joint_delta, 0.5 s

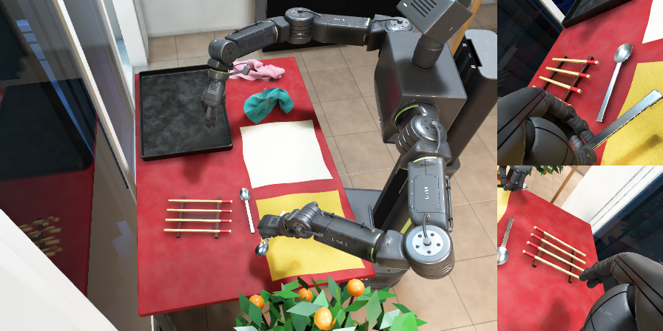R joints 87 15 -80 60 102 -64 -32, 621 17 216, 0 0 -100, 29 96 0, 81, tips 13 -11 103, 20 89 104, 5 90 105, -8 34 55, -18 32 50. L joints 103 89 -128 119 67 -32 17, 432 350 73, 0 0 -100, -92 39 0, 5, tips 12 -31 104, 20 -48 105, 5 -49 105, -9 -36 47, -18 -35 43. Torso joints 676. Base. Camera 472 901 1161, 3 -59 -81, -100 -6 1

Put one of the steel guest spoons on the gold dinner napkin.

Rt500500500i500500500m500500500r500500500l500500500 L441517473617124396986495t502486495i498509496m500507497r500500500l500500500
